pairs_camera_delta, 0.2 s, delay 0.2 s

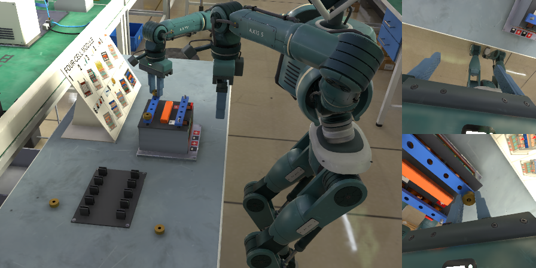R -154 -148 1388, -4 83 56, -79 -37 49, 24. L 49 -81 994, -4 82 57, 7 -56 82, 110. Base. Camera 824, 4 -82 -57

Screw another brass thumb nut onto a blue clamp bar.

R: position x=+0 y=-1 z=+1 rotation rx=-2.1 ry=+43.6 rz=+28.9 grip=-24 | L: position x=+0 y=+0 z=+0 | base forward=+0 left=+0 turn_left=+0.0
